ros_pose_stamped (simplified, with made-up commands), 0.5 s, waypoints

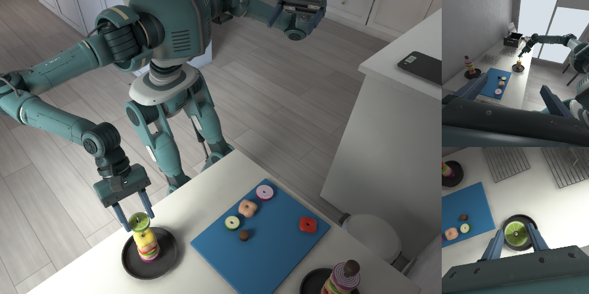R 421 -504 186, 49 -12 -86, -22 -98 1, 49. L 403 98 435, 11 -93 -36, -99 -7 -12, 110. Base. Camera 829 -681 853, -45 52 -72, 75 66 0
right_pose: {position: {x: 0.4206, y: -0.5040, z: 0.1861}, orientation: {x: 0.960, y: -0.104, z: 0.258, w: 0.032}}
right_gripper: {position: 0.0487}
left_pose: {position: {x: 0.4031, y: 0.0982, z: 0.4355}, orientation: {x: 0.580, y: -0.585, z: 0.446, w: 0.350}}
left_gripper: {position: 0.1100}
base: {forward: 0.0000, left: 0.0000, turn_left: 0.000}

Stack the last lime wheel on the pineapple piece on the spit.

right_pose: {position: {x: 0.4205, y: -0.5047, z: 0.1336}, orientation: {x: 0.959, y: -0.103, z: 0.262, w: 0.035}}
right_gripper: {position: 0.0469}
left_pose: {position: {x: 0.4030, y: 0.0981, z: 0.4353}, orientation: {x: 0.580, y: -0.585, z: 0.446, w: 0.350}}
